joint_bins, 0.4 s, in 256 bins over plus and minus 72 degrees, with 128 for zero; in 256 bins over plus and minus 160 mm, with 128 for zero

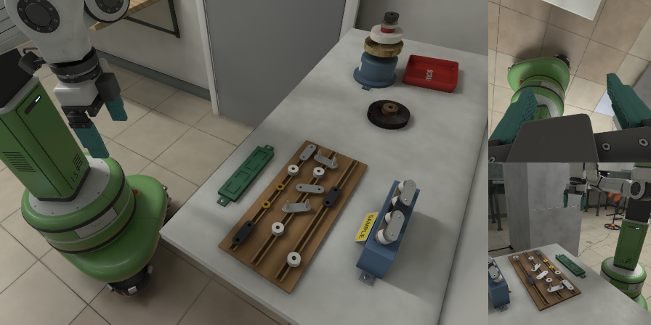R joints 131 85 -67 142 106 -108 12, 435 -337 225, 0 0 -100, 0 -100 0, 91. Torso joints 403. Base. Camera 728 -751 593, -8 68 -73, 100 7 -5

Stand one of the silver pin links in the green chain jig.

110 148 116 120 130 148 129 157 121 128 128 128
